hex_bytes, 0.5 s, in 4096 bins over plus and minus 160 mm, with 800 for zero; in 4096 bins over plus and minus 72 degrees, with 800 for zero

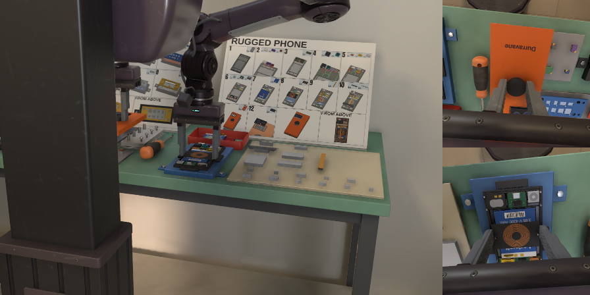R -44 400 1171, 1 100 0, -97 1 25, 70. L -246 330 1231, 0 100 0, -97 0 24, 28. Base. Camera 1283, 1 31 95, 100 -2 0

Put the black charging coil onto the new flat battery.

7FB8057F98008008003AE800800800800800800FFB800800800
